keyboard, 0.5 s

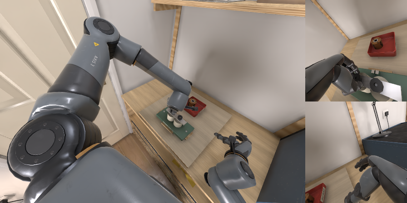R 363 470 211, 4 58 81, 100 0 -5, 85, tips 17 -4 124, 28 97 125, 6 97 124, -13 40 67. L 129 512 394, -1 100 0, -9 0 -100, 20, tips 16 -28 123, 25 -65 125, 6 -63 124, -14 -42 57. Base. Camera 640, 0 73 68, 100 0 0

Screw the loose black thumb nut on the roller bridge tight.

L> a1 s1 e45 x14
